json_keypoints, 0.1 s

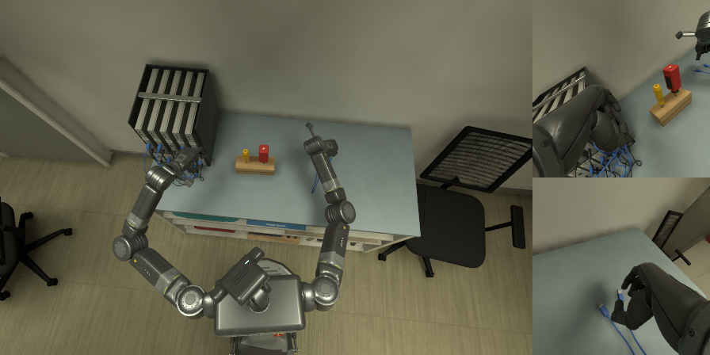R 700 -356 83, 14 3 -99, 25 -97 0, 12, tips 17 28 107, 17 66 108, 6 44 74, -10 40 66, -22 39 60. L 580 209 282, 18 -31 -93, -89 37 -29, 12, tips 17 -28 106, 17 -66 108, 7 -44 74, -10 -40 66, -21 -39 59. Base. Camera 90 -21 1354, 35 -3 -93, -6 -100 1
{"right": {"points": [683.4, -360.2, 201.9, 696.0, -340.7, 83.1, 704.1, -371.6, 83.2], "thumb": [17.2, 27.7, 106.6], "index": [17.4, 65.6, 107.8], "middle": [6.3, 43.6, 74.2], "ring": [-9.9, 40.1, 66.1], "little": [-21.6, 39.0, 59.9]}, "left": {"points": [558.9, 245.6, 394.1, 566.3, 214.4, 277.4, 594.2, 202.9, 286.5], "thumb": [17.1, -28.2, 106.5], "index": [17.3, -65.9, 108.1], "middle": [6.6, -43.6, 74.1], "ring": [-9.8, -40.0, 65.8], "little": [-21.4, -39.4, 59.1]}, "base": [0.0, 0.0, 0.000]}

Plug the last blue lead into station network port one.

{"right": {"points": [676.3, -348.6, 176.3, 695.4, -331.6, 58.0, 697.7, -363.7, 58.1], "thumb": [17.3, 26.8, 106.0], "index": [17.4, 65.4, 107.8], "middle": [6.7, 43.7, 73.9], "ring": [-10.0, 40.1, 65.3], "little": [-21.4, 39.1, 60.0]}, "left": {"points": [558.9, 245.3, 394.2, 566.3, 214.4, 277.4, 594.1, 202.8, 286.5], "thumb": [17.1, -28.1, 106.5], "index": [17.0, -65.9, 108.1], "middle": [6.5, -43.7, 74.3], "ring": [-9.8, -40.0, 65.4], "little": [-20.9, -39.5, 58.7]}, "base": [-0.1, 0.1, 0.000]}
